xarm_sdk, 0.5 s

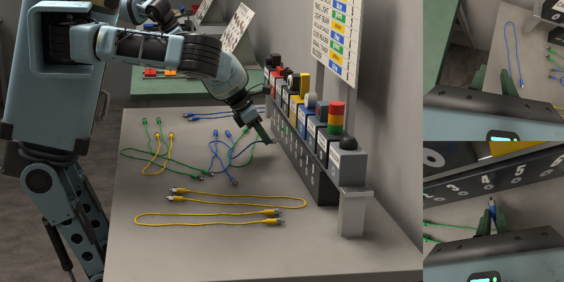R 554 -106 52, 55 0 -83, 1 -100 1, 13. L 366 416 196, 56 1 -83, 2 -100 0, 33. Base. Camera 247 -1784 649, 8 94 -33, 100 -9 0
right.set_servo_cartesian([554.4, -105.6, 52.3, 179.5, -33.4, 0.9])
right.set_gripper_position(98)
left.set_servo_cartesian([365.6, 416.2, 195.7, 179.9, -34.4, 1.1])
left.set_gripper_position(253)
base.move(0.0, 0.0, 0.0)

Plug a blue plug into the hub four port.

right.set_servo_cartesian([577.7, -105.6, 53.2, 179.5, -33.4, 0.8])
right.set_gripper_position(2)
left.set_servo_cartesian([365.5, 416.2, 195.7, 179.9, -34.4, 1.1])
base.move(-0.1, -0.1, 0.0)
